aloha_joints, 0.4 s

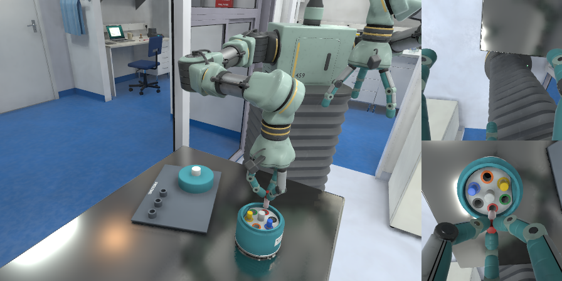R joints 83 42 -80 80 -131 114 -15, 571 -288 128, -1 5 -100, -97 -26 0, 8, tips 0 -11 146, 9 5 146, -12 7 146. L joints 109 6 -85 88 -113 121 -47, 450 -43 308, 0 0 -100, 0 -100 0, 142, tips 0 82 147, 71 -41 147, -71 -41 147. Torso joints 430. Base. Camera 1069 -500 517, -88 13 -45, 12 99 5
[1.899, 0.113, -1.481, 1.539, -1.969, 2.105, -0.828, 1.00, 0.000, 0.082, 0.147, 0.071, -0.041, 0.147, -0.071, -0.041, 0.147, 1.450, 0.739, -1.397, 1.395, -2.283, 1.982, -0.265, 0.05, 0.000, -0.011, 0.146, 0.009, 0.005, 0.146, -0.012, 0.007, 0.146, 0.430, 0.000, 0.000, 0.000]

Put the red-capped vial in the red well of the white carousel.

[1.899, 0.113, -1.481, 1.538, -1.969, 2.105, -0.829, 1.00, 0.000, 0.082, 0.147, 0.071, -0.041, 0.147, -0.071, -0.041, 0.147, 1.433, 0.739, -1.395, 1.392, -2.285, 1.965, -0.260, 0.00, 0.000, -0.004, 0.143, 0.000, 0.000, 0.141, -0.002, 0.001, 0.140, 0.430, 0.000, 0.000, 0.000]
